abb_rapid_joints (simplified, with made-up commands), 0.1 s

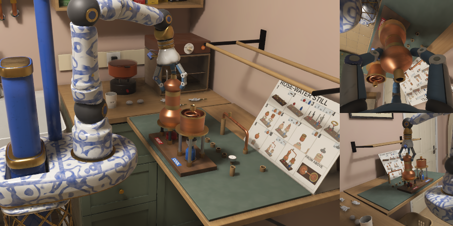R joints -56 -14 -33 117 -17 68 27, 385 59 257, 17 -8 -98, 98 2 17, 67, tips 0 -41 146, 36 22 146, -36 21 146. Torso joints 541. Base. Camera -116 -1215 708, 33 86 -38, 94 -35 3
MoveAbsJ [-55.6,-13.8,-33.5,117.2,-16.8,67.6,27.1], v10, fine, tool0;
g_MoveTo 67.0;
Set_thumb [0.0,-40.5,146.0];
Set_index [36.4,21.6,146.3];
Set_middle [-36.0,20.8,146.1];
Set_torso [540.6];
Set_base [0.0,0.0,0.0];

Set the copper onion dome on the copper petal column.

MoveAbsJ [-55.6,-13.7,-33.5,117.1,-16.8,67.7,27.0], v10, fine, tool0;
g_MoveTo 70.1;
Set_thumb [0.0,-42.9,146.0];
Set_index [37.1,22.4,146.3];
Set_middle [-36.7,21.6,146.0];
Set_base [0.1,0.0,0.0];
